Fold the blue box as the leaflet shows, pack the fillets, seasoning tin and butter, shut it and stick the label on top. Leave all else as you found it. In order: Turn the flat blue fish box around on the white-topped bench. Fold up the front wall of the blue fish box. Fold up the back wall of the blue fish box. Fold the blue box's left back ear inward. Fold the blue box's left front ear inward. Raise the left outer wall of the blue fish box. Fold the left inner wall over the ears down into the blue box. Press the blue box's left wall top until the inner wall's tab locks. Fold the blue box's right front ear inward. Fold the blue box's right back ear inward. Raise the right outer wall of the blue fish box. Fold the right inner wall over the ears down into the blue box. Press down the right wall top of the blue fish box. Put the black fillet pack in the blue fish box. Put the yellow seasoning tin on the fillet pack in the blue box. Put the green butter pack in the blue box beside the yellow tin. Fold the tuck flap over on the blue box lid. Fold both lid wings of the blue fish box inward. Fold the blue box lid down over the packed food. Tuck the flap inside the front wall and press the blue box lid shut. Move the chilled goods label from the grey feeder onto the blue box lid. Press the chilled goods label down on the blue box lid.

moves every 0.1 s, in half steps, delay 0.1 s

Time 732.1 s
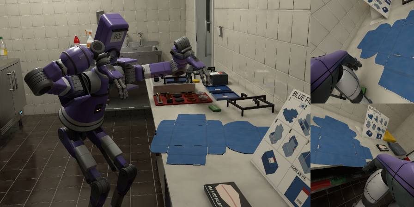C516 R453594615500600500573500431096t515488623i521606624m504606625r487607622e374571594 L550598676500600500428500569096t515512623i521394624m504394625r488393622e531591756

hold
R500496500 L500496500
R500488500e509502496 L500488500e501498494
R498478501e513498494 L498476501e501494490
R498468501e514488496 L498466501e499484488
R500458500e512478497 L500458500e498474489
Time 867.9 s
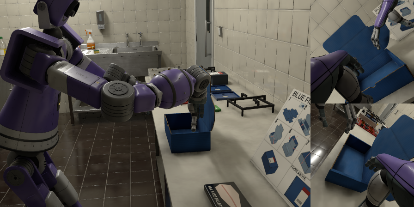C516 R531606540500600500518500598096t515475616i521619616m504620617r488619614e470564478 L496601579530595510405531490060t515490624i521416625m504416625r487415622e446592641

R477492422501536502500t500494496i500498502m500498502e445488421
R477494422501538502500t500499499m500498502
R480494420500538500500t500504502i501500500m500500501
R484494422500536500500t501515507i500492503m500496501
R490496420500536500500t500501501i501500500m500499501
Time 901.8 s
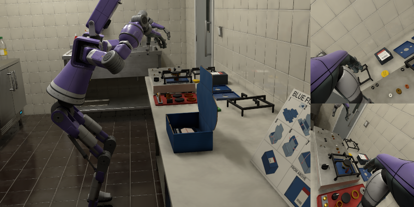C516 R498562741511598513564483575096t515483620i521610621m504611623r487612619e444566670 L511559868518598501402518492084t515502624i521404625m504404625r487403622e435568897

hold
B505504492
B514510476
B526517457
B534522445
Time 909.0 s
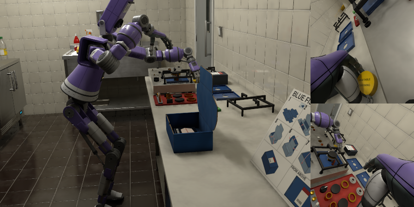C516 R505562729514598511579483559096t515483620i521610621m504611623r487612619e438566672 L572636861520598505476500597054t515490624i521419625m504424626r488422622e487588876

Lt500486499i500507499m500502499
Lt501488499m500503499
Lt501488499i500508499m500505499r500502500
hold
hold
L500476500
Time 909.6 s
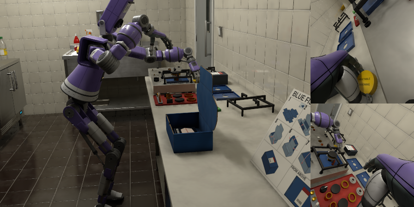C516 R505562729514598511579483559096t515483620i521610621m504611623r487612619e438566672 L572636861520598505476500597050t515487624i521420625m504424625r488428622e487588876

L500448500
L501416502
L500398500e504456517
L499390498
L497388492
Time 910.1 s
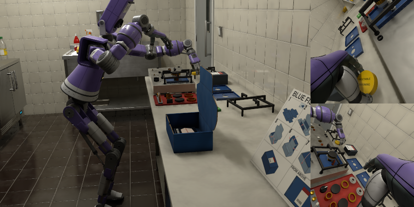C516 R505562729514598511579483559096t515483620i521610621m504611623r487612619e438566672 L572618861520598505476500597050t515487624i522420625m504424625r488428622e488582879

L491394475
L479408454500502500500
L467436428
L459458409500504500500
L455478400
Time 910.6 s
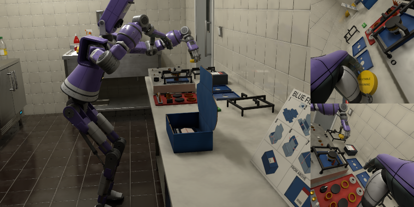C516 R505562729514598511579483559096t515483620i521610621m504611623r487612619e438566672 L566595849520598505476500597050t515487624i522420625m504424625r488428622e488575881

L454486398498504501500e498516497
L453488397e500512493
L452488395498504501500
L453490397
L454490398500504500500
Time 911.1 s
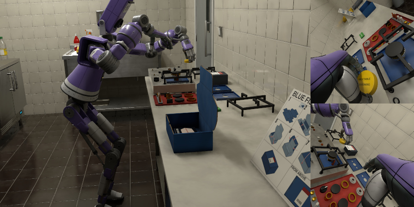C516 R505562729514598511579483559096t515483620i521610621m504611623r487612619e437566671 L554591823520598505479499598050t515487624i522420625m504424625r488428622e488579879

L453488397
L453486397498504501500
L453486397498504501500
L453488397
L454488398499504498500
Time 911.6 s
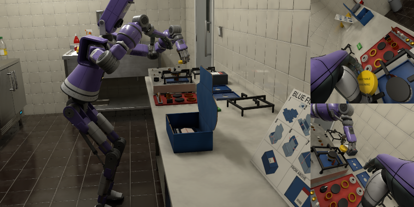C516 R505562729514598511579483559096t515483620i521610621m504611623r487612619e437566671 L542588796520598504482499598050t515487624i522420625m504424625r488428622e493581869

L454486398
L453486397498504501500t502488499i499508500
L454488398
L454488398500504500500e516480430
L453488397
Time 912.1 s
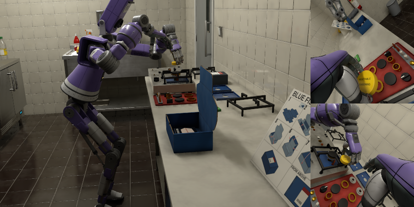C516 R505562729514598510579483559096t515483620i521610621m504611623r487612619e438566671 L530585769520598503485500599050t516487625i521420626m504424625r488428622e498579852

L454488398499504498500
L458488403
L472492439498502501500
L489496476
Ri500501500
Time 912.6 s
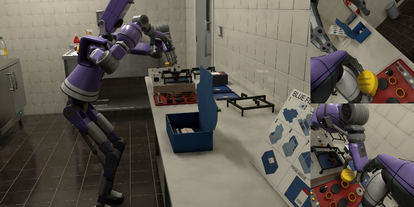C516 R505562729514598511579482559096t515483620i521609622m504611623r487612619e438566672 L520582748520598503487500599050t516487625i521420626m504424625r488428622e500574833

Lt500488499i499508499m501503500
hold
Ri501502500 B500499500
B500497501
B500495501
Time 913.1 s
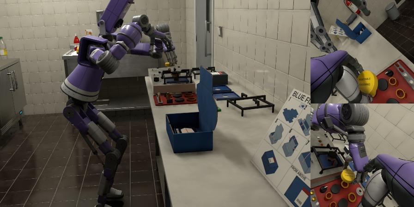C516 R505562729514598511579482559096t515483620i521610622m504611623r487612619e437566671 L520583748520598502487500599050t515487625i521420626m504424626r488428622e500574833

Ri500502499 B500494501
B500492501
B501490501
B501488502
Ri500502499 B501486502
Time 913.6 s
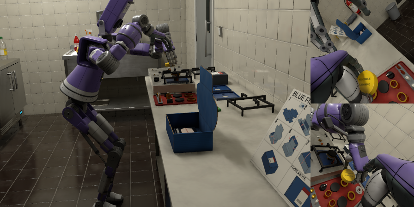C516 R505561725514598511578482560096t515483620i521610622m504611623r487612619e438566668 L520582745520598502487500599050t515487625i521420626m504424626r488428622e499574830

B500484503
B501482503
Ri500503499 B501481503
B501480503
B501478503
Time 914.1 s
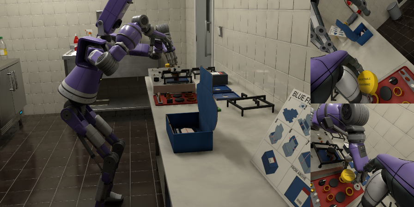C516 R505562718514598511578482560096t515483620i521610622m504611623r487612619e438566660 L520583737520598503486500599050t515487625i521420626m504424626r488428622e498574822

Lt499488498 B501476503
B501474504
B502473504
Ri500502498 B502471505
B502470505
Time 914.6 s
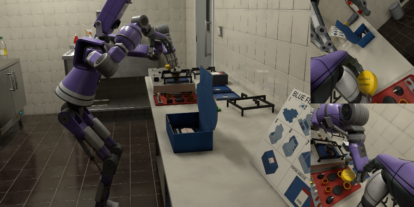C516 R505561706514598511577482561096t515483620i521611622m504611623r487612619e439566648 L519583726520598503484500599050t514487624i521420626m504423626r488428622e497574811

B501469505
B501467505
Ri500501500 B502466505
Lt502488499m500504499 B502465505
B502465505
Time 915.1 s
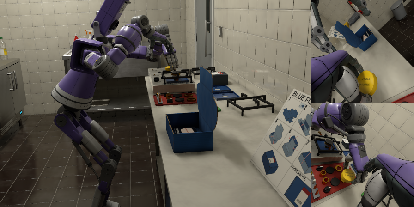C516 R505561691514598511576482563096t515483620i521611621m504611623r487612619e440566632 L519582711520598503483500598050t514487624i521420626m504423626r488428622e495574796

Ri500501500 B502464505
B502462506
B502461506
B502460506
B502459506
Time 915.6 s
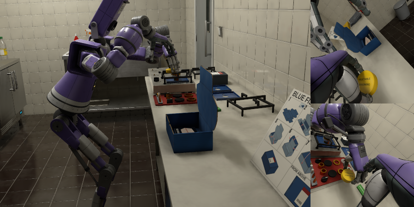C516 R505562674513598512574482564096t515483620i521610621m504611623r487612619e442566614 L519583694520598504481500598050t515487624i521420626m504424625r488428622e494574779

Ri500501500 B502459506
B502459507
B503459507
B503457507
B502457506
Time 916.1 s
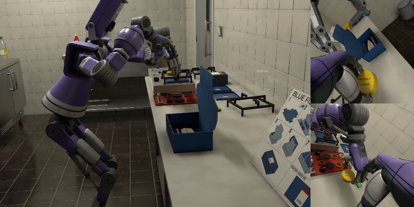C516 R506561655513598512573482566096t515483620i521610622m504611623r487612619e444566594 L520583676520598504478500598050t515487624i521420626m504424625r488428622e492574760

B502457506
B502457506
B502456507
B502456507
B503457507
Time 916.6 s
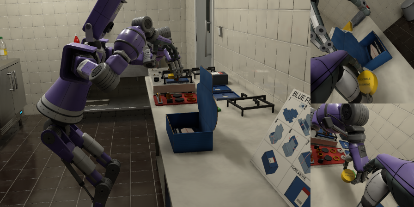C516 R508562635513598512571482568096t515483620i521610622m504611623r487612619e447566573 L521583656520598505476500597050t515487624i521420626m504424625r488428622e491574740

B503457506
B502457506
B502458506
B502459507
B502459507
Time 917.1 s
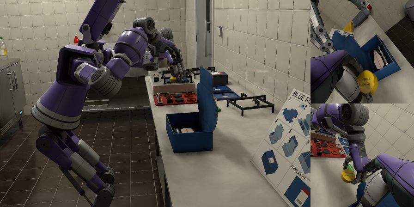C516 R510561616512598513570482569096t515483620i521610622m504611623r487612619e451566552 L522583637520598505474500596050t515487624i521420626m504424625r488428622e491574720

B502460506
B503461506
B502461506
B502461506
Ri500502499 B502462505
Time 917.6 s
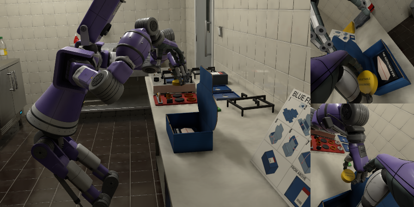C516 R512562598512598513568482571096t515483620i521610622m504611623r487612619e455566532 L524583620519598505472500596050t515487624i521420626m504424625r488428622e491574702

B502463505
B502465505
B502466506
B502467506
Lt500488499 B502468505
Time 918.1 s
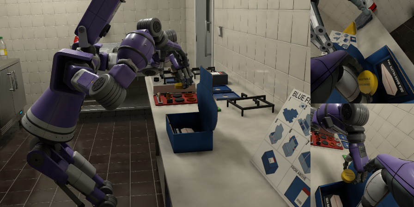C516 R515562582512598513567482572096t515483620i521611622m504611623r487612619e458566515 L526583604519598506470500595050t515487624i521420626m504424625r488428622e491574685

B501469504
Ri500501499 B501471504
B501473504
B502474504
B502476504
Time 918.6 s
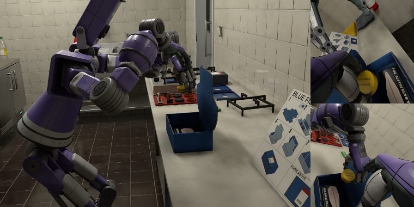C516 R517562568512598513566482573096t515483620i521611621m504611623r487612619e461566500 L528583590519598506468500595050t515487624i521420626m504424625r488428622e492574671

Ri500501500 B501477504
B501479503
B501480503
B501482503
B501484503
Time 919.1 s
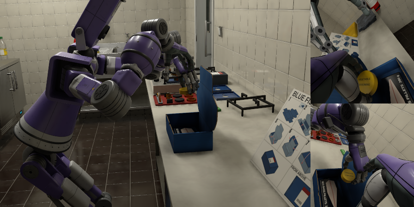C516 R519561558512598513565482574096t515483620i521610621m504611623r487612619e464566489 L530583581519598506467500594050t515487624i521420626m504424625r488428622e492574660

B501486502
B500488501
B500489501
B500491501
B501493502
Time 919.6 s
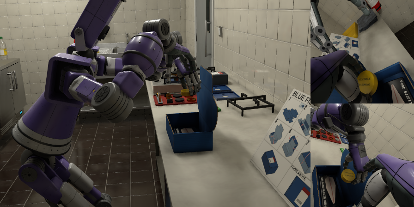C516 R520562553511598513564482575096t515483620i521610621m504611623r487612619e466566483 L530583575519598507466500594050t515487624i521420626m504424625r488428622e493574654

B500495501
hold
B500499500
hold
Ri500501500
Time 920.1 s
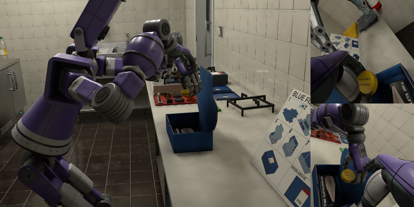C516 R520561551511598514564482575096t515483620i521610621m504611623r487612619e466566480 L531582573519598507466500594050t515487624i521420626m504424625r488428622e493574652

hold
hold
hold
R500500500 L499538498500500500500
L501578497
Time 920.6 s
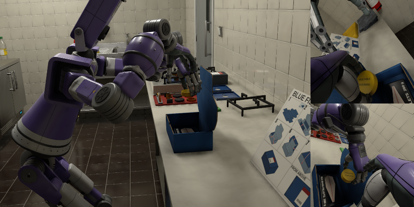C516 R520561551511598514564482575096t515483620i521610622m504611623r487612619e467566480 L531583573519598506466501594050t514487624i521420626m504424625r488428622e493574652

L501600497
Ri500499500 L501596497
L499600496
L499594496
L501586497
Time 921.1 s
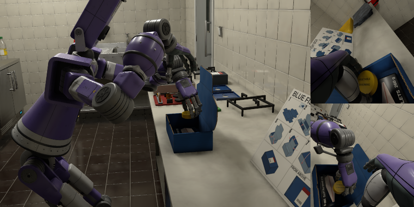C516 R520562551511598513564483575096t515483620i521610622m504611623r487612619e467566480 L531608572519598507466500594050t514487624i521420626m504424625r488428622e489588654

L500576500
L500570500
L500560500
L500550500
L500536500
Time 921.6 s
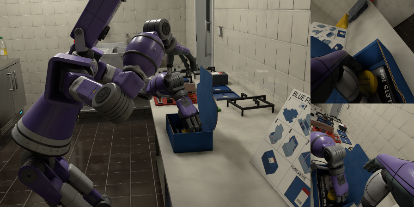C516 R520562551511598513564483575096t515483620i521610622m504611623r487612619e467566480 L531626572519598507466500594050t514487624i521420626m504424625r488428622e484599656

L500520500
L500506500502500499500
hold
hold
hold
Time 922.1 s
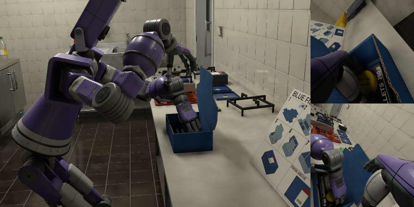C516 R520562551511598513564483575096t515483620i521610622m504611623r487612619e467566480 L531630572520598507466500594050t514487624i521420626m504424625r488428622e483601656

hold
Lt501494500i500504500m500502500
Lt501500500i500501500m500501500
Lt500501500i500499500m500499500r500499500
Lt500501500i500498500m500498500r500498500
Lt499502500i500497500m500497500r500497500
Lt500502500i500497500m500497500r500496500
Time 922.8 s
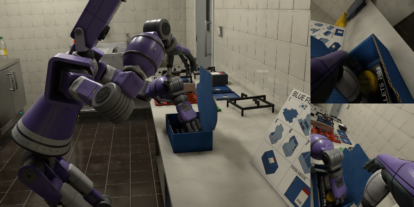C516 R520562551511598513564483575096t515483620i521610622m504611623r487612619e467566480 L531630572520598507466500594054t515489624i521419626m504423626r488427622e483601656

Lt500507500i500492500m500489500r500488500
Lt500507500m500489500r500485500
Lt500505500r500487499
hold
hold
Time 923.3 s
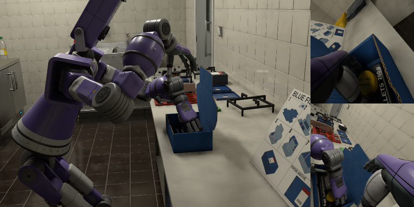C516 R520562551511598513564483575096t515483620i521610622m504611623r487612619e467566480 L531630572520598507466500594071t515496624i521411626m504411626r488412622e483601656

hold
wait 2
L500490500
L500474500
L500450500
L500430500e520460501
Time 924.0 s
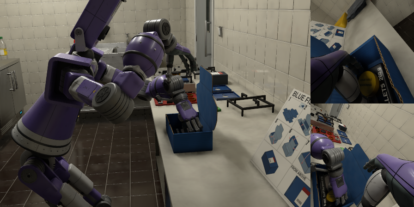C516 R520562551511598513564483575096t515483620i521610622m504611623r487612619e467566480 L531628572520598507466500594072t515497624i521410626m504410626r488409621e484600656

L500416500
L500410500
L500430500
L500462500
hold
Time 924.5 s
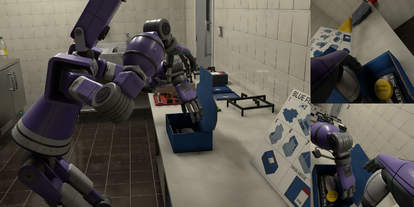C516 R520562551511598513564483575096t515483620i521610622m504611623r487612619e467566480 L531608572520598507466500594072t515497624i521410626m504410626r488409621e489589654

hold
hold
L489496541498488501500t500501500i500499500m500499500r500499500
L478492582497476502500
L471488605495472503500
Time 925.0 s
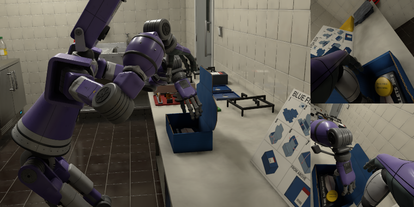C516 R520562551511598513564482575096t515483620i521610622m504611623r487612619e467566480 L529606577519598508461500592072t515497624i521410626m504410626r488409621e488589656

L471488605495472503500
L472488603497470502500
L471488605497470502500
L472488603497470502500
L471488605498470504500
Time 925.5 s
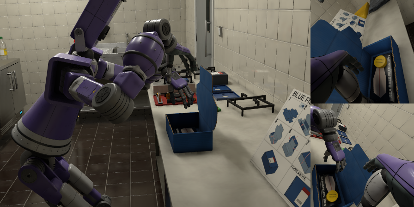C516 R520562551511598513564482575096t515483620i521610622m504611623r487612619e467566480 L522603604515599507439503579073t515498624i521409626m504409626r487409621e479592678

L472488603496470505500
L474488601495470503500e437484575
L480490604497470502500e432480574
L492490604498470504500
L512492605496468505500
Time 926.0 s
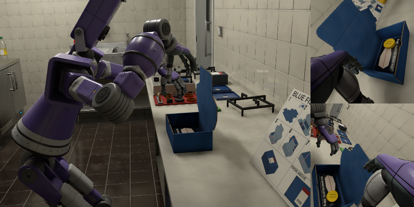C516 R520562551511598513564482575096t515483620i521610622m504611623r487612619e467566480 L516600631511599507420505560073t515498624i521409626m504409626r487409621e463590698

L530494600495468503500
L546498594497470502500
L560500590497470502500
L565500587497470502500
L569500586497470502500
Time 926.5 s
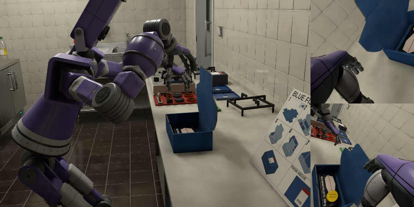C516 R520562551511598513564483575096t515483620i521610622m504611623r487612619e467566480 L526599656506600505406504535073t515498624i521409626m504409626r487409621e452586707

L570504581497470502500
L574508576497470502500
L582516566498468501500
L589524554498468501500
L594530541498470501500
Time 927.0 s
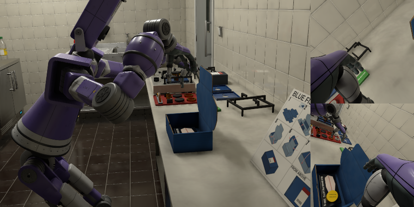C516 R520561551511598513564483575096t515483620i521610622m504611623r487612619e467566481 L545601675502600503400502508073t515498624i521409626m504409626r487409621e457585705

L596536532497470502500
L596538525497470499500
L591538521497472499500
L560526511500482500500
L523510502
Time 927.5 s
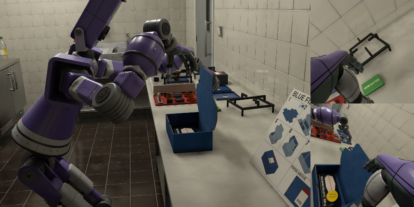C516 R520562551511598513564483575096t515483620i521610622m504611623r487612619e467566481 L569611683499600499402499483073t515498624i521409626m504409626r487409621e473585691

hold
hold
hold
hold
L502500499
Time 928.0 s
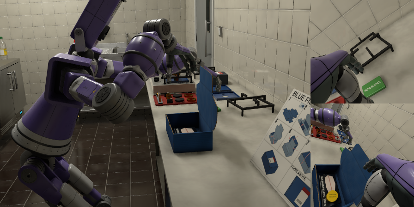C516 R520562551511598513564483575096t515483620i521610622m504611623r487612619e467566481 L570611683500600500402500482073t515498624i521409626m504409626r487409621e475584689

hold
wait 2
L514532510
L526562521500502500500
L529578526
L524572522
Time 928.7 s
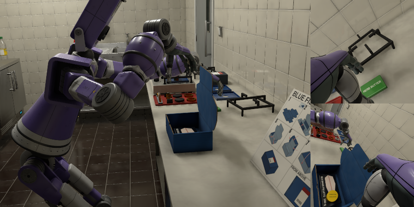C516 R520562551511598513564483575096t515483620i521610622m504611623r487612619e467566480 L573619686499600500402499482073t515498624i521409626m504409626r487409621e476586687

L515562512
L505552504
L501546502
L500544500e496510498
L502526499
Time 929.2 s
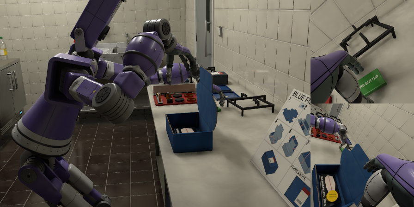C516 R520562551511598513564483575096t515483620i521610622m504611623r487612619e467566481 L576634688500600500402500483073t515498624i521409626m504409626r487409621e478589682

hold
L500500500
L500500500500502500500t500497500i500501500m500503500r500504500
Lt500495500i500504500m500505500r500506500
L500500500t500495500
Lt500495500i500504500m500505500r500506500
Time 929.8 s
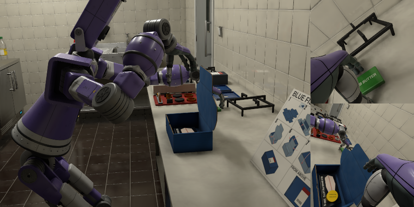C516 R520562551511598513564483575096t515483620i521610622m504611623r487612619e467566480 L576636688500600500401500483070t515495624i521410626m504411626r488412621e478589682

Lt500495500i500504500m500505500r500505500
Lt500495500i500504500m500505500r500505500
Lt500495500i500504500m500505500r500505500
Lt500496500i500504500m500506500r500505500
Lt500496500i500504500m500506500r500505500
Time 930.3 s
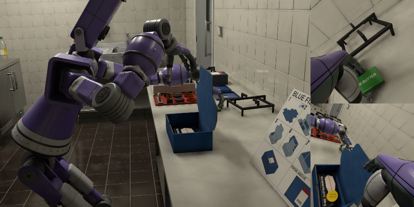C516 R520562551511598513564483575096t515483620i521610622m504611623r487612619e467566480 L576636688500600500401500483056t515488624i521417626m504419626r488419621e478590682

Lt500496500i500504500m500506500r500505500
Lt500496500i500505500m500506500r500505500
Lt500496500i500505500m500506500r500504500
Lt500501500i500506500m500501500r500504500
Li500506500m500500499r500504500
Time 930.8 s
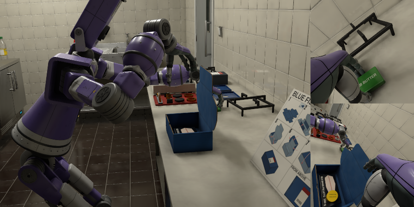C516 R520562551511598513564483575096t515483620i521610622m504611623r487612619e467566480 L576636688500600500401500483044t515484624i521424626m504427626r488427621e478590682

Li500506500r500505500
Lt500498500i500502500m500502500r500499500
Lt500492499i500502499r500499500
Lt501487499i500503499m500504500r500501500
Lt501486498i500506498r500501500
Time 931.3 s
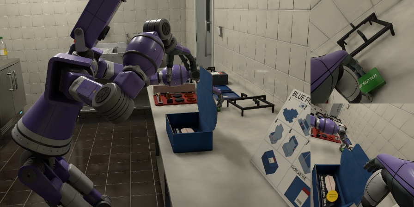C516 R520562551511598513564483575096t515483620i521610622m504611623r487612619e467566480 L576636688500600500401500483043t515486624i521428626m504428626r487429621e478590682

Lm500504499
Lt500487498i500508498m500505498r500502500
Lt500488498
Li500508499
Lr500502499
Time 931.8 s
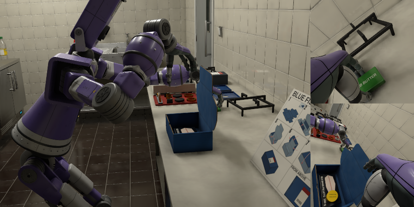C516 R520562551511598513564483575096t515483620i521610622m504611623r487612619e467566480 L576636688500600500401500483040t515483624i521428625m503429625r487429622e478590682

hold
hold
L498500501
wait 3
L500478500
L500454500
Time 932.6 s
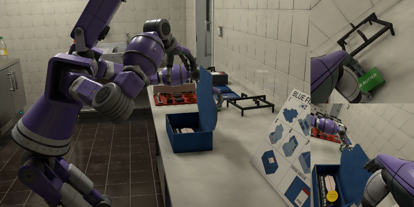C516 R520562551511598513564483575096t515483620i521610622m504611623r487612619e467566480 L576636688500600500401500483040t515483624i521429625m503429625r487430621e477590682

L499422498
L495410496500504500500
L481412489500516500500
L466428477500528500500
L456446474500534500500
